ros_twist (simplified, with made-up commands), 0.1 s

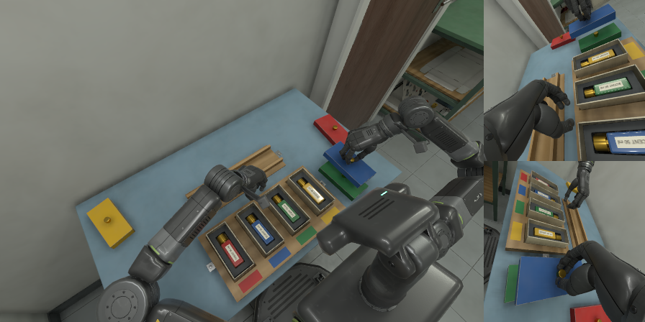R 349 -322 919, 0 2 -100, 51 86 1, 12, tips 15 32 125, 24 59 126, 6 59 125, -10 41 60, -22 40 54. L 452 6 893, -9 -3 -100, -35 94 0, 27, tips 15 -26 124, 24 -68 125, 6 -68 125, -10 -40 66, -21 -39 59. Base. Camera 206 227 1586, 45 -31 -84, -58 -81 -1

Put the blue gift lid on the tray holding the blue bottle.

right_twist: {linear: {x: 0.029, y: 0.239, z: -0.002}, angular: {x: 0.04, y: -0.03, z: 0.01}}
right_gripper: {position: 0.000}
right_thumb: {thumb_x: 0.000, thumb_y: 0.000, thumb_z: 0.000}
right_index: {index_x: 0.000, index_y: 0.000, index_z: 0.000}
right_middle: {middle_x: 0.000, middle_y: 0.000, middle_z: 0.000}
right_ring: {ring_x: 0.000, ring_y: 0.000, ring_z: 0.000}
right_little: {little_x: 0.000, little_y: 0.000, little_z: 0.000}
left_twist: {linear: {x: 0.111, y: 0.209, z: 0.000}, angular: {x: 0.00, y: -0.05, z: 0.42}}
left_gripper: {position: 0.028}
left_thumb: {thumb_x: 0.000, thumb_y: 0.000, thumb_z: 0.000}
left_index: {index_x: 0.000, index_y: 0.000, index_z: 0.000}
left_middle: {middle_x: 0.000, middle_y: 0.000, middle_z: 0.000}
left_ring: {ring_x: 0.000, ring_y: 0.000, ring_z: 0.000}
left_little: {little_x: 0.000, little_y: 0.000, little_z: 0.000}
cmd_vel: {linear: {x: 0.000, y: 0.000}, angular: {z: 0.00}}
